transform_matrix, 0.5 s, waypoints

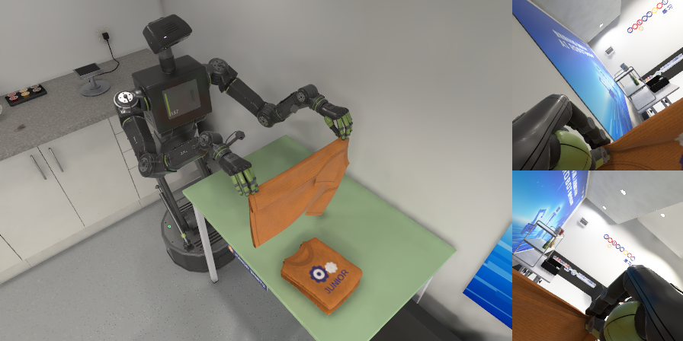R 739 -82 1171, 65 3 -76, 76 2 65, 0, tips 16 38 124, 21 51 126, 5 50 126, -12 47 122, -28 49 110. L 726 340 1167, 64 3 -77, -77 -3 -64, 0, tips 16 -37 125, 22 -51 126, 7 -51 125, -12 -47 122, -27 -49 110. Base. Camera 1399 -516 1986, -61 41 -68, 60 80 -4
right matrix: -0.031 0.760 0.649 0.739 0.999 0.018 0.026 -0.082 0.008 0.649 -0.760 1.171; gripper: 0.000; thumb: 0.016 0.038 0.124; index: 0.021 0.051 0.126; middle: 0.005 0.050 0.126; ring: -0.012 0.047 0.122; little: -0.028 0.049 0.110
left matrix: 0.042 -0.767 0.640 0.726 -0.999 -0.032 0.027 0.340 0.000 -0.641 -0.768 1.167; gripper: 0.000; thumb: 0.016 -0.037 0.125; index: 0.022 -0.051 0.126; middle: 0.007 -0.051 0.125; ring: -0.012 -0.047 0.122; little: -0.027 -0.049 0.110
base: 0.000 0.000 0.000

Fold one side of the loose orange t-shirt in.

right matrix: -0.030 0.789 0.614 0.688 1.000 0.020 0.023 -0.082 0.006 0.615 -0.789 1.131; thumb: 0.021 0.079 0.100; index: 0.018 0.025 0.113; middle: 0.005 0.037 0.118; ring: -0.012 0.048 0.122
left matrix: 0.043 -0.793 0.607 0.676 -0.999 -0.033 0.027 0.340 -0.001 -0.608 -0.794 1.128; thumb: 0.022 -0.081 0.099; index: 0.018 -0.024 0.112; middle: 0.005 -0.039 0.119
